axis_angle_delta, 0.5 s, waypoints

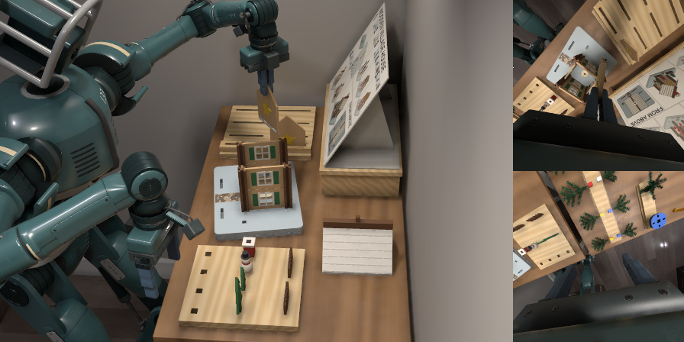R 423 -322 328, 0 0 -100, 0 -100 0, 84. L 398 353 298, 0 1 -100, 68 74 1, 5. Base. Camera 902 -1099 1202, -28 75 -60, 95 31 -6

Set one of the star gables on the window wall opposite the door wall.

right position: 0.0 0.0 0.0
left position: 4.6 -4.4 0.4; rotation: 0.01 0.01 -1.00 20.8; gripper: 0.0
